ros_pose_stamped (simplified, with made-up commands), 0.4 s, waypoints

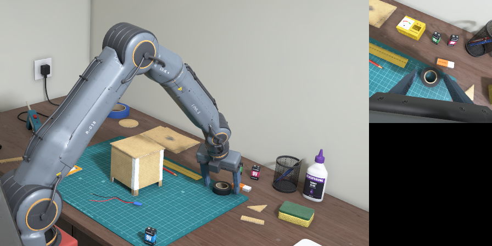R 784 -30 22, 43 13 -89, 30 -95 1, 90. Camera -585 -998 937, 71 59 -39, 67 -74 8
pose: {position: {x: 0.7836, y: -0.0303, z: 0.0222}, orientation: {x: -0.961, y: -0.150, z: -0.229, w: 0.033}}
gripper: {position: 0.0900}

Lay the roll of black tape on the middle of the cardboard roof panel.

pose: {position: {x: 0.7837, y: -0.0303, z: 0.0222}, orientation: {x: -0.961, y: -0.150, z: -0.229, w: 0.033}}
gripper: {position: 0.0557}
